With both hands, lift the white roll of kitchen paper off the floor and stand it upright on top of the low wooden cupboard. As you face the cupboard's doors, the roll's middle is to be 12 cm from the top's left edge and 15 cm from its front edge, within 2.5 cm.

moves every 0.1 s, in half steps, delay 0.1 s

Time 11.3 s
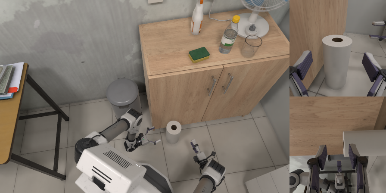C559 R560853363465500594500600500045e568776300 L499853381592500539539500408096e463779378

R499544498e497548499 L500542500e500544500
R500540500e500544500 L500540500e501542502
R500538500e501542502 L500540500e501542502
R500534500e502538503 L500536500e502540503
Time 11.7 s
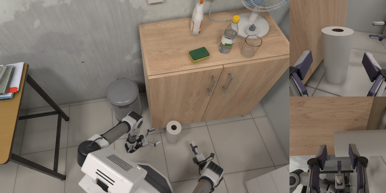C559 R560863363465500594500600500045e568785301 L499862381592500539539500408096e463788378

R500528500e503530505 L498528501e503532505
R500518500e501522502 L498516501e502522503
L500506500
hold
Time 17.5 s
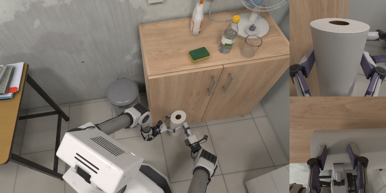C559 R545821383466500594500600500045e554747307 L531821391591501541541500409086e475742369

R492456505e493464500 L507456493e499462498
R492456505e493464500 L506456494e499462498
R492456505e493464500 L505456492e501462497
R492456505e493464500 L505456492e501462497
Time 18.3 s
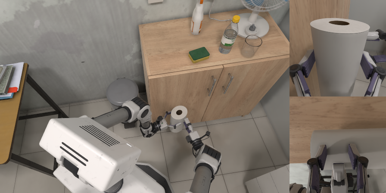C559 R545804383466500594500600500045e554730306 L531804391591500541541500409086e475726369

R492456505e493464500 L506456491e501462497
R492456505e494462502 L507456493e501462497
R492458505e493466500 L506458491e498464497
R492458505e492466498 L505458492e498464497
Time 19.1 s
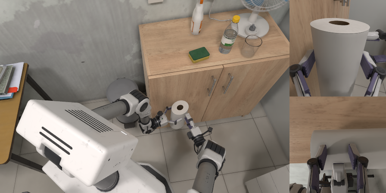C559 R545787383466500594500600500045e554713306 L531787391591501541541500409086e475708369

R491458504e492466498 L505458492e498464497
R492456505e493464500 L505456492e498462497
R492456505e492466498 L505456492e498464497
R492460505e491470494 L506460491e497466495
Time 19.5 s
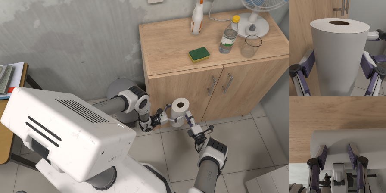C559 R545779383466500594500600500045e554705306 L531779391591500541541500409086e475700369

R492468505e488480489 L506466491e493474493
R491474504e488484493 L505474492e496480493
R491480504e492488498 L506480491e498488497
Re494496502 Le500494496
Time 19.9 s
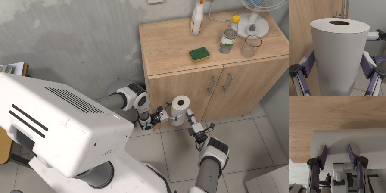C559 R545774383466500594500600500045e553701305 L531774391591500541541500409086e474695368

R492494505
hold
R492494505
L505494492
hold
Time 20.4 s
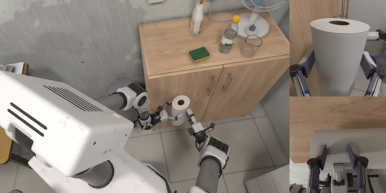C559 R545774383466500594500600500045e553700305 L531774391591501541541500409086e474695368

R490488499500500500500 L504486488502506499500
R488472489500502500500 L503472479502510499500
R485452481500506500500 L503452472502512499500
R484434475500506500500 L501434468501516497500
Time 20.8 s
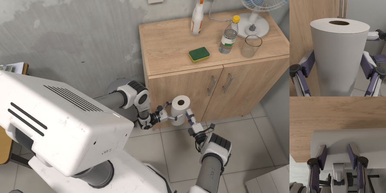C559 R545769380469500595500600500045e555692309 L531769389593501538538501407086e477690371

R480418473500506500500 L500418467501518497500
R478402474500506500500 L499402465501520497500
R479390475502504499500 L498390468501518497500
R480386480502502499500 L500386471501518497500
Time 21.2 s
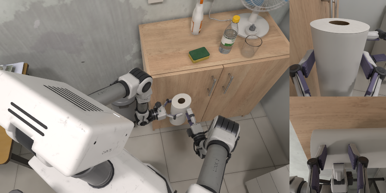C559 R542750373475501597500600499045e558671319 L529751383596502528528500404086e482672376

R481384486 L501382476502516496500
R484384489503498501500 L503382479502514496500
R486384493 L505382482502512496500
R488382496503496501500 L505382485501510497500
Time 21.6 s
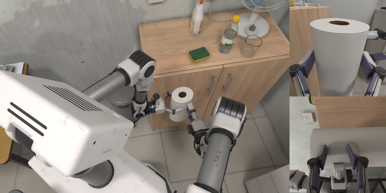C559 R540727369477501597500600499045e556648324 L528727380598501520520500402086e485649379

R488382500502492499500 L506380487
R491380504502490499500 L506380491501506497500
R493384507503490501500 L508382495
R494382513503490501500 L509382499501502497500
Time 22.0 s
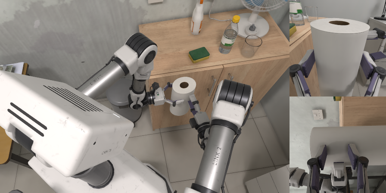C559 R540703368473501596500600499045e552625324 L528703380599501517517500401086e486625376

R496382519503486501500 L508382505501498497500
R497384525503484501500 L509382511502496499500
R498388537503482501500 L510386520502494499500
R498392549502480499500 L508390531501492497500
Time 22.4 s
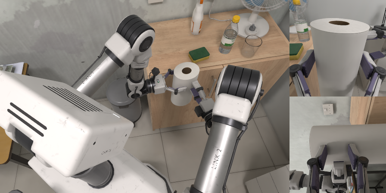C559 R541680373463500593500600500045e548602317 L529680383598501521521500402086e483601366

R496400564502480499500 L505402544501490497500
R494412580500478500500 L501412561501488497500
R489430593500478500500 L496430574500488500500
R484446603502480499500 L490446585500486500500
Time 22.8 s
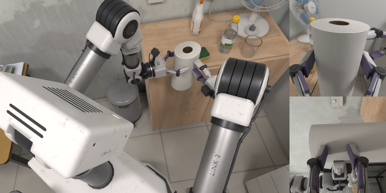C559 R541663387449500586500600499045e544593313 L528663396595500530530500405085e471586365

R477464612502482499500 L483464592500486500500
R473482613502486499500 L480482594500488500500
R469496615500488500500 L477496598500490500500
R466508613500490500500 L474506596499492498500
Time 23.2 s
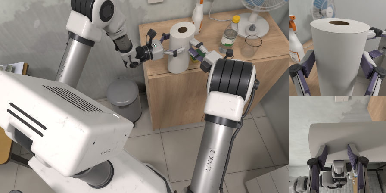C559 R537659410438500579500600499045e542602319 L524659418592500538538500408085e455584377

R463516609503492501500 L471516595500492500500
R462524603503496501500 L471524588500494500500
R463526590 L473528577500496500500
R468528576500500500500 L478528562
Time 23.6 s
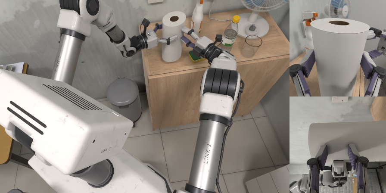C559 R531664431434500575500600500045e542622327 L517664438590500543543500410085e443593389

R473526558 L482526545
R479522542 L488522529500500500500
R484518527 L494518516
R488514518 L497514507
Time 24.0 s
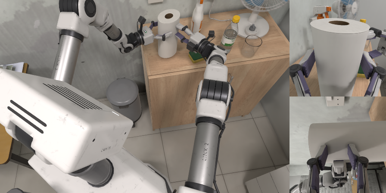C559 R528669440433500574500600500044e542638329 L513669447590500544544500410085e439599394

R488512510 L499512498
R490510507 L501510494
R492506503 L502508492
R493502500
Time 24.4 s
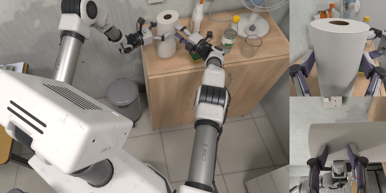C559 R527672442433500575500600500044e542644330 L513672449589500545545500411085e439602395

hold
hold
L504498488500504500510
hold
hold
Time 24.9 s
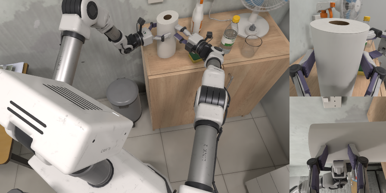C559 R527672442434500575500600500044e542645330 L513672449589500545545500411091e440602395

hold
R492498495502500499510 L502504492499504503500
L501516490499504506500
R492496495500500500520 L497534488496502512500
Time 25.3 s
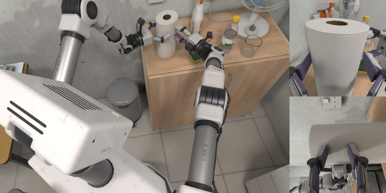C559 R527672442434500575500600500048e542645330 L512672449590501544544500410096e439602396

R497498495 L494554487490502518500
R500498493500500500509 L490570485486502523500
R503498491 L489580483487502525500
R510498486500500500509 L487578484487500525500
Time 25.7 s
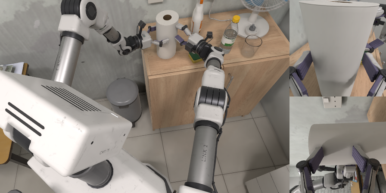C559 R527672442434500575500600500074e542645329 L510683447589515543543500410096e439605397

R518496479 L485576484486500523500
R526494471500500500510 L481564486488500522500
R531492463 L480554487490500518500
R537492457 L473542484493500514500
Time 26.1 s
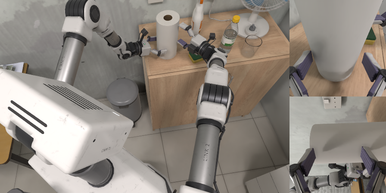C559 R532672438434500575500600500096e545637328 L507698445585533541543500410096e439608398

R544492450 L466526481495500510500
R547490448 L453508475
R545488447 L438492466499500503500
R538490452 L428484463
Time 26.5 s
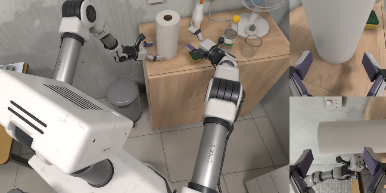C559 R541670429434500575500600500096e550627325 L499703441583539540543499410096e429608400

R529492460 L431478463
R521494474 L451482472
L476490485
R504498495
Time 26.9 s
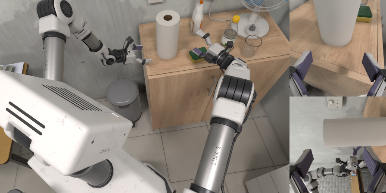C559 R546669423434500575500600500096e553624323 L487700434583539540543499410096e413606400

hold
hold
hold
L500496496
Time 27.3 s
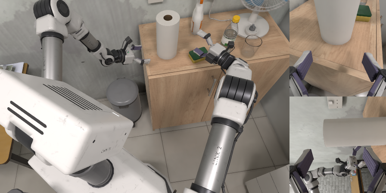C559 R547669423434500575500600500096e553624323 L487700435583539540543499410096e413606400

R498498494
R500498493 L500496496
hold
hold
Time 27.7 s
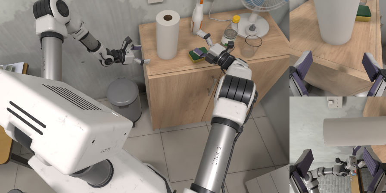C559 R547669422434500575500600500096e553623323 L486699434583539540543499410096e413605400

L501498497
hold
hold
hold
hold
